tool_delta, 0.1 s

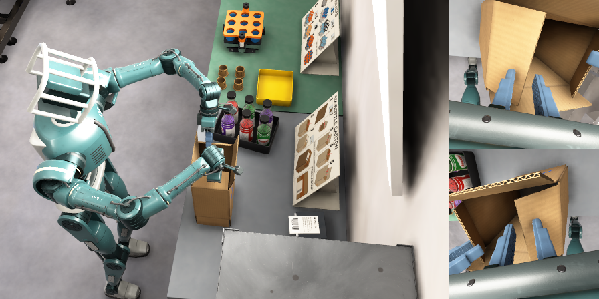R -56 1504 995, 3 93 37, -10 37 -92, 26. L -86 1504 1124, -4 93 -37, -10 -37 -92, 26. Base. Camera 2703, -2 81 59, 100 2 0

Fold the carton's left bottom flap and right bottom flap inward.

R499492528515499500499 L501507526484500500499 B500500500
